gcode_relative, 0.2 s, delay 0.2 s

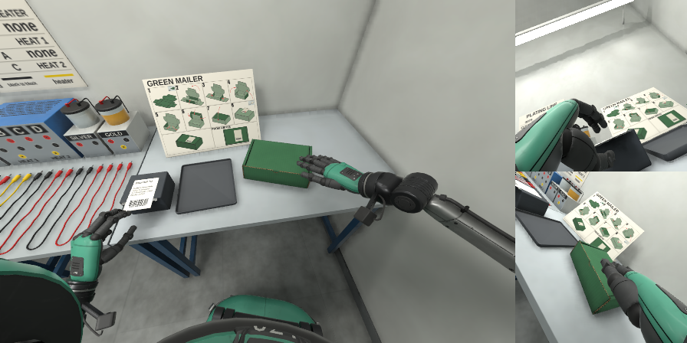R 453 -123 86, 21 21 -95, 69 66 30, 30, tips 55 104 74, 27 144 97, 4 153 102, -17 145 97, -40 123 85. L 282 392 79, 93 -7 -36, -37 -12 -92, 36, tips 15 -21 124, 24 -73 125, 6 -72 125, -10 -41 66, -22 -39 60. Base. Head 8 42. Camera 130 12 508, 66 10 -75, 14 -99 -2

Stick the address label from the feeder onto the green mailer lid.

T1 G91 G1 X0.0 Y0.0 Z0.0 A0.0 B0.0 C0.0 S29.2
T2 G91 G1 X23.4 Y1.6 Z-2.0 A0.0 B0.0 C0.0 S26.5
T2 M100 (thumb) 0.1 -4.8 0.0
T2 M100 (index) 0.0 4.0 0.0
T2 M100 (middle) 0.2 4.4 0.2
